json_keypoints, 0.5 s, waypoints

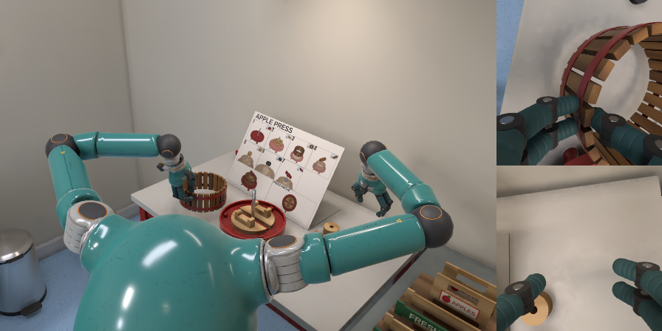R 542 -451 137, 34 -14 -93, -56 -82 -8, 59, tips 0 -39 145, 12 38 146, -12 38 146. L 497 138 101, 35 -11 -93, 89 -27 37, 5, tips 0 15 145, 12 -8 146, -12 -7 146. Base. Camera -626 -280 882, 86 17 -49, 21 -98 4
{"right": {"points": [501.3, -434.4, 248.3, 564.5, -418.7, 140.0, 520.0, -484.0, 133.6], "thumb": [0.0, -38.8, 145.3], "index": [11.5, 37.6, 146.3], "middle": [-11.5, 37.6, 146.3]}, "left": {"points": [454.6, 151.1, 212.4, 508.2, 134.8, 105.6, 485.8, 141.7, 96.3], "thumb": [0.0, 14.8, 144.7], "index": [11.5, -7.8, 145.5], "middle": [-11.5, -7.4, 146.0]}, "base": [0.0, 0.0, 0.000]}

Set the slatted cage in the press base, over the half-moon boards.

{"right": {"points": [500.9, -434.6, 248.3, 564.4, -418.7, 140.0, 519.5, -484.4, 133.5], "thumb": [0.0, -39.0, 145.3], "index": [11.5, 38.2, 146.3], "middle": [-11.5, 37.9, 146.3]}, "left": {"points": [434.5, 112.0, 375.4, 485.0, 90.6, 268.2, 467.5, 98.0, 260.5], "thumb": [0.0, -6.2, 134.0], "index": [11.5, 7.2, 138.6], "middle": [-11.5, 8.8, 138.4]}, "base": [0.1, 0.1, 0.000]}
